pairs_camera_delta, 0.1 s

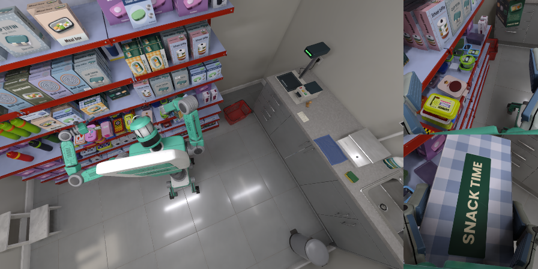R -178 -280 1381, 56 -36 75, 75 60 -27, 92. L -816 -99 1177, 73 -49 47, 67 61 -41, 116. Base. Camera 1529, -1 -39 -92

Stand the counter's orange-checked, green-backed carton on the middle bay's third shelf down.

R: position x=+0 y=+0 z=-1 rotation rx=+0.1 ry=+0.0 rz=+0.0 grip=-5 | L: position x=+0 y=+1 z=+0 rotation rx=+0.1 ry=-0.1 rz=+0.1 | base forward=-4 left=+62 turn_left=+3.4
